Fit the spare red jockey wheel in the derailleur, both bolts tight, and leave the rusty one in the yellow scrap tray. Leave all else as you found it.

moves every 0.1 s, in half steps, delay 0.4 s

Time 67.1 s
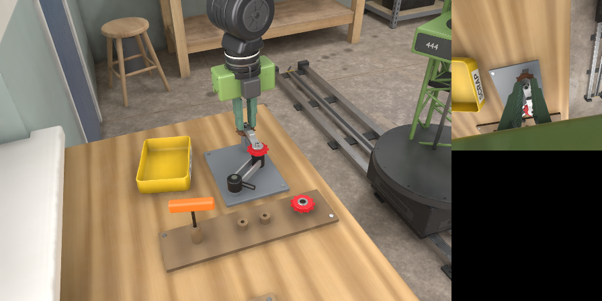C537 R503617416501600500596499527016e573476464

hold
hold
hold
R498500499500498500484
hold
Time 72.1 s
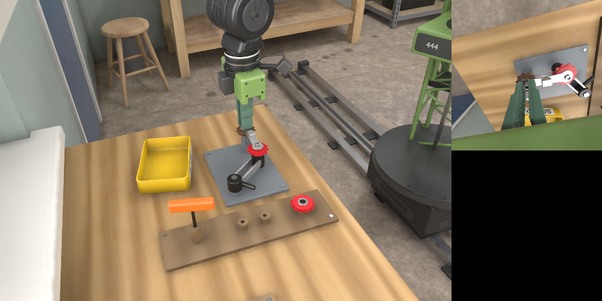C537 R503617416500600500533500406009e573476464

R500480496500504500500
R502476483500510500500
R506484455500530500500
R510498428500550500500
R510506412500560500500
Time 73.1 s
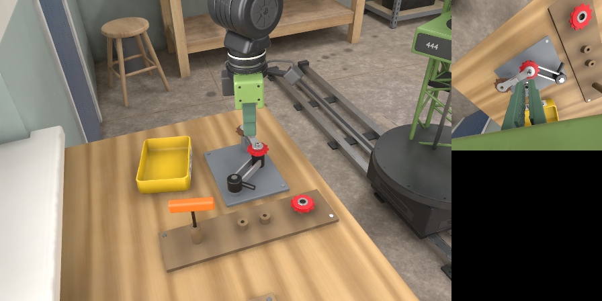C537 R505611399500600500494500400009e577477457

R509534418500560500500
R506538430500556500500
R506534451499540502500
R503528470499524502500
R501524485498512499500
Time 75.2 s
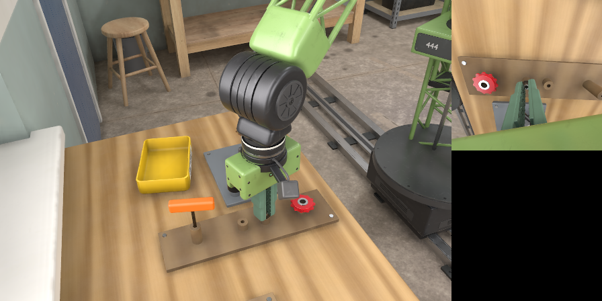C537 R508628364500600500418500442009e576500432

R500500500500500500507
hold
hold
R500500500
R500488500
R500474500
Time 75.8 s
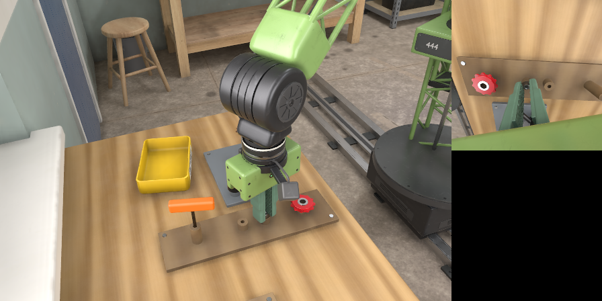C537 R508628364500600500418500442015e576500432

R500454509
R498440520500502500507
R498432538499506502500
R496440548500516504500
R495460547499542506500
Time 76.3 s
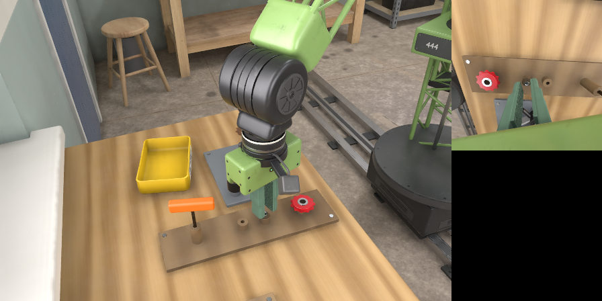C537 R508623365500600500418500442016e577497433

R493480542495564509500
R492492544491574511500
R495494547490576510500
R494496549490574510500
R491500550488574509500
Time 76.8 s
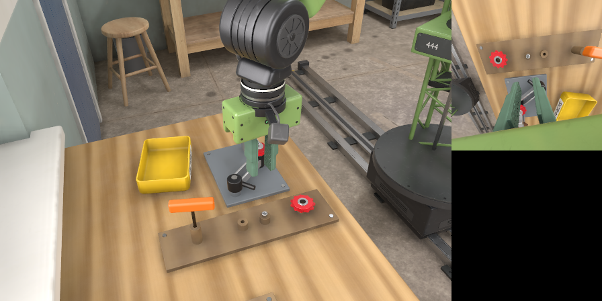C537 R507610376495600499405495469023e581484443

R493498551485572510500
R493500551484572509500
R495498547483570506500
R494498549481568506500
R495498547481566506500
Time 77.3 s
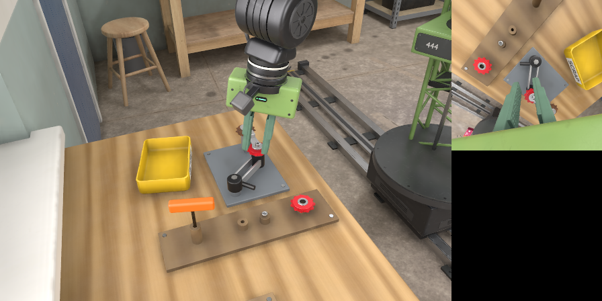C537 R505609388484599495406487532023e583476450

R494498545481564506500
R495502538481556506500
R497504530486542504500
R498510520492526502500
R498520508496512500500
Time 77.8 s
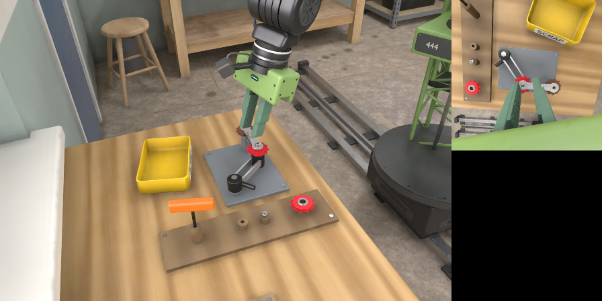C537 R504609401474596492445492583023e585469458

R500518504
hold
R498502499
hold
hold
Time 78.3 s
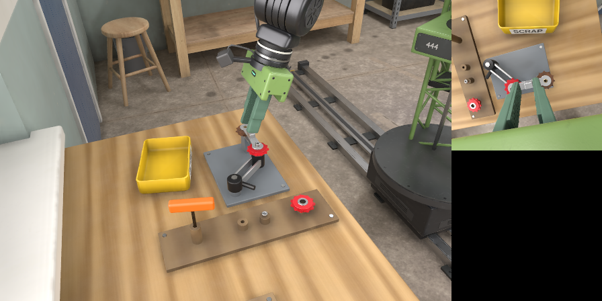C537 R503612407469595490470500596023e585467461

R503504499
R503508499
R503512499
R500512500
R500512500
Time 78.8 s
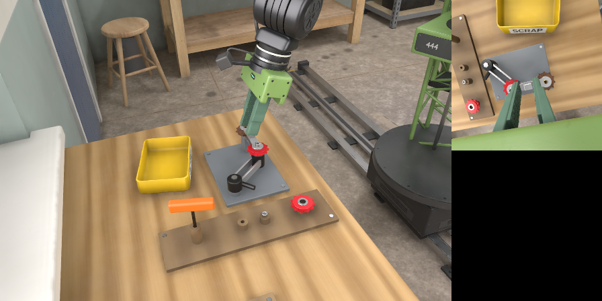C537 R503613407469595490470500595023e584468461

R500510500
R500506500
hold
R500500500499500502490
R500500500499500502490
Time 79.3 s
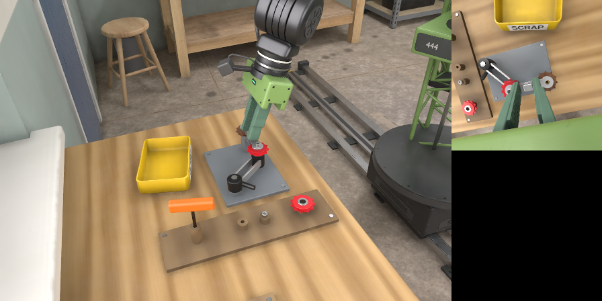C537 R503616406469595490470500595023e583469460

R500500500502500501479
hold
hold
hold
hold
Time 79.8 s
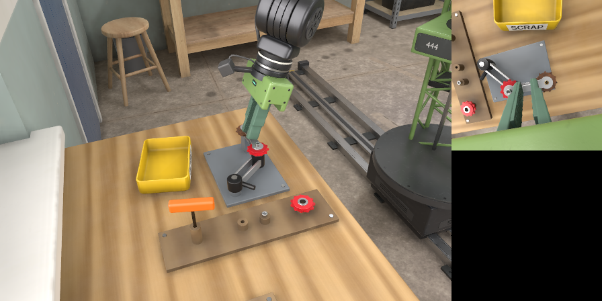C537 R503616407469594491470500595015e583469460

R500500500504500502500
R500498500506500501500
R498498499504498500500
R497500496502490501500
R496500495500482500500
R494500494500474500500
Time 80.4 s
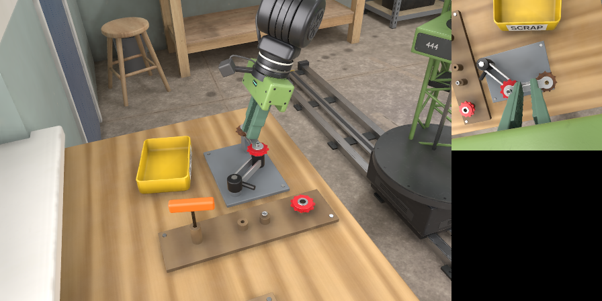C537 R503616407468594494470496595015e584470459

R490500492500468500500
R491500491500466500500
R494500490500466500500
R494500490500466500500
R494500490498466499500
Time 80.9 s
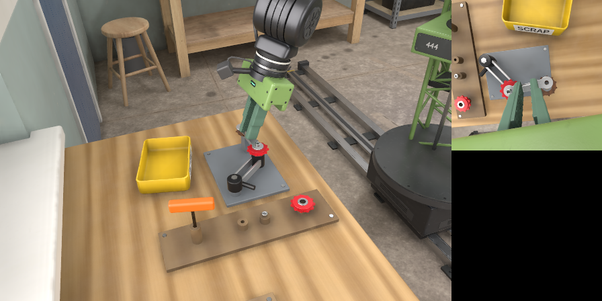C537 R502616406469594489456495590015e583470460

R494502490496468498500
R496502491496470495500
R497502489494468494500
R498502487494468494500
R497502489495468493500
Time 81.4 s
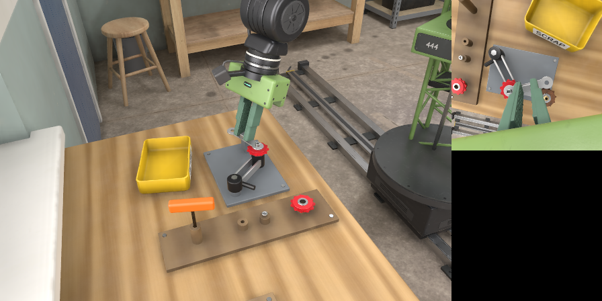C537 R500616404474595480430496571015e580471462

R499502490495472493500
R499502493497480494510
R500502496499490497508
hold
hold
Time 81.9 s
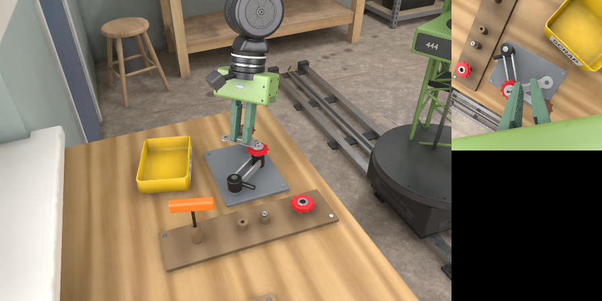C537 R499616401488595470412504548015e575473465

hold
hold
hold
hold
R499502502
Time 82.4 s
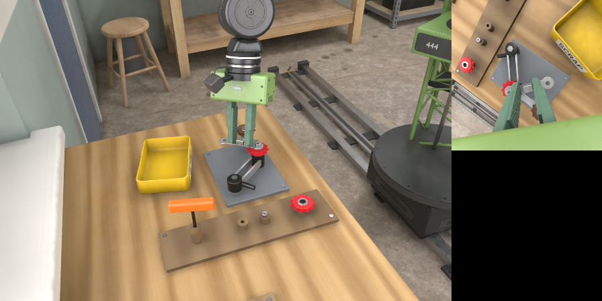C537 R499616400492594468409506541023e573475465

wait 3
R500486500
R501472503500502500525
R505466516502514501500
R507474533504528502500
R508482543504536505500
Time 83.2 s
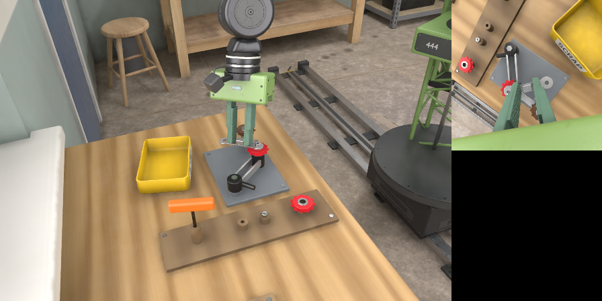C537 R499616400492594468409506542023e573474466

R509494550504542505500
R511502547504540505500
R509508537502530505500
R504516523501520503500
R500522512502510501500
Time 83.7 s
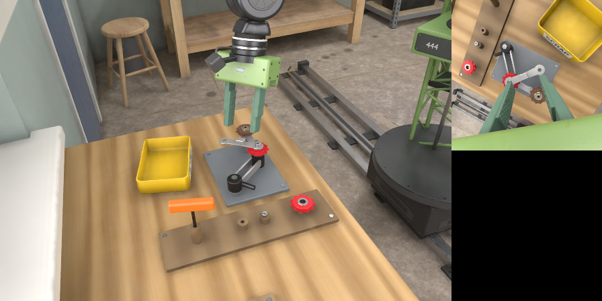C537 R500610408483595473420503560048e579466470

R501518503
R500510500
hold
hold
hold
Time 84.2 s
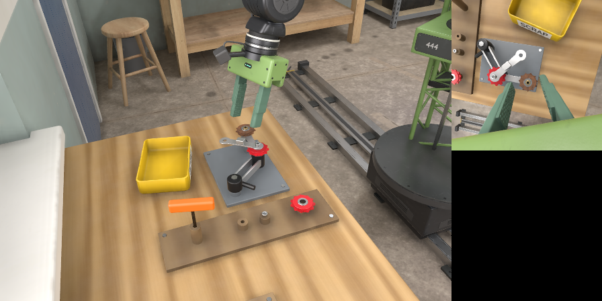C537 R502613415475595479434500576048e580466470

hold
hold
R501500498
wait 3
R500506500
R500510500
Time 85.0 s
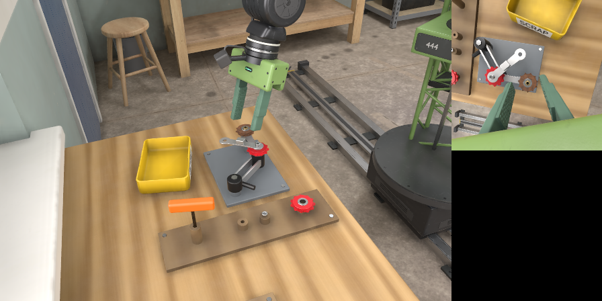C537 R502614415475595479434500575048e580466470

R500514500
R502514501
R502516501
R499512502
hold
hold
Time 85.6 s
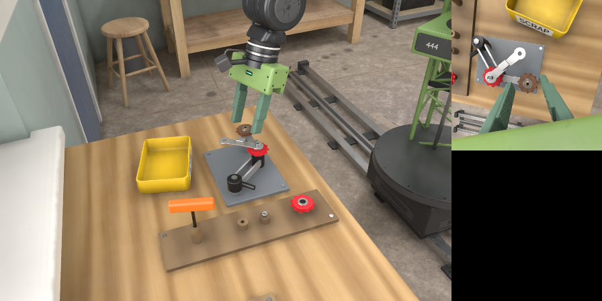C537 R502617415475595479434500575048e579467469

R501500498500500500460
R500500500500500500460
R500500500500500500460
R501500498500500500490
R500500500500500500490
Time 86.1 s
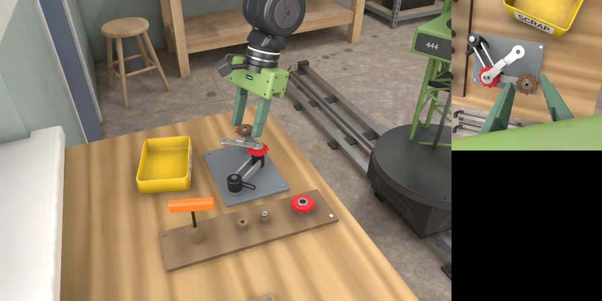C537 R502618415475595479434500575045e578468469

R500500500500500500490
hold
hold
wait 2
R500492500
R500482500
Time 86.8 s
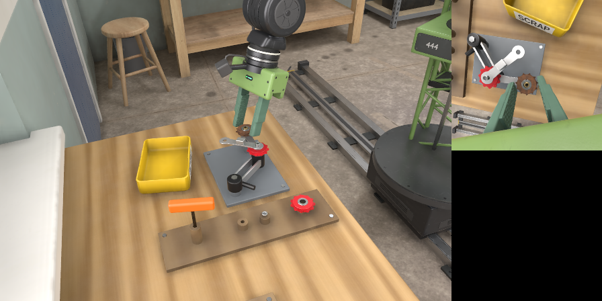C537 R502618415475595479434499575040e578468468

R500476500
R500476500
R496470498
R487464495500504500500
R454474488500514500500
R422488480500524500500
R404500475499530502500
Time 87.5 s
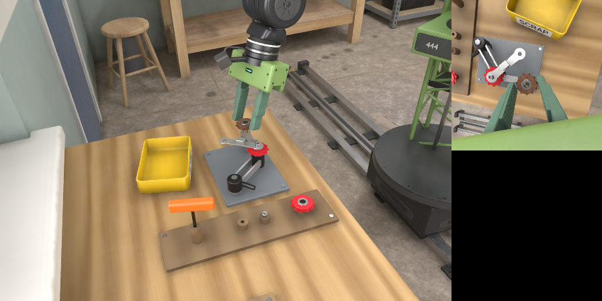C537 R502614415475595479434499575039e580466470

R402502476498532504500
R402512476498532504500
R406526476498532504500
R419536478500530504500
R434542482500526504500
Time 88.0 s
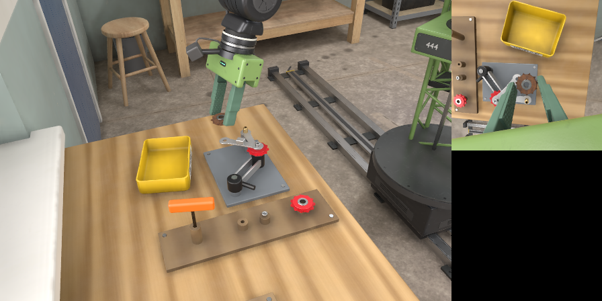C537 R485608410472595484450500586039e574473467

R455536487498518504500
R472524494498510504500
R488508498
hold
hold
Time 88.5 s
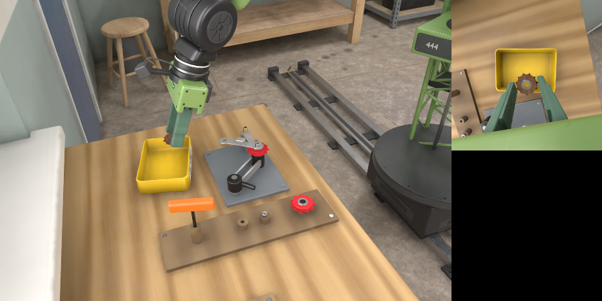C537 R464616405467594491473499596039e564487461

hold
R494510499
R489520499
R488536498
R492544498
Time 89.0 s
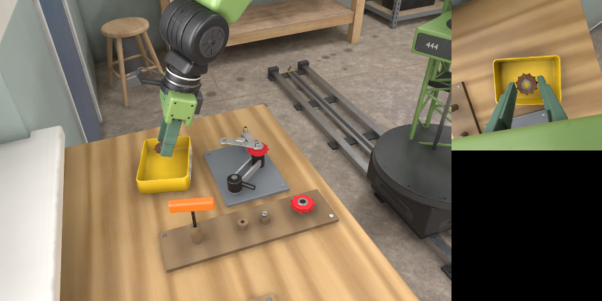C537 R461619404465593492477500597039e561491460

R496544498
R500532500
R500518500
R500514500500502500510
R500508500500502500506
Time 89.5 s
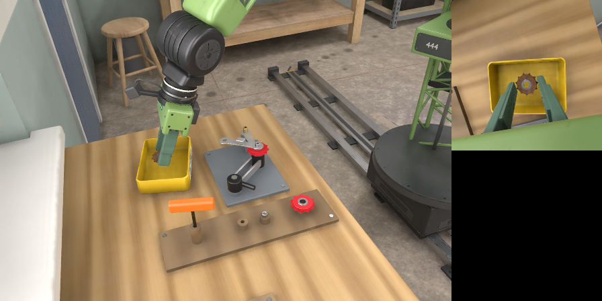C537 R458625404465593492477500597039e558496458

R500506500500500500500
hold
hold
hold
R500494500
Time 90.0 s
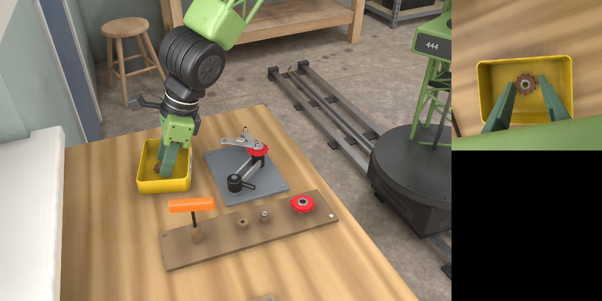C537 R458630404465593492478500598048e557499457

R500476500
R500450500
R503434499
R506422497
R516420491501498498503
R547438476504492493500
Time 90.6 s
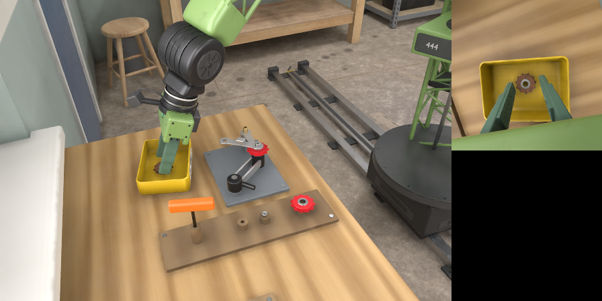C537 R458627404465593492478500597046e557498458

R578468458509484489500
R594490449509480487500
R597498448509480487500
R597500448508482486500
R599502449508482486500
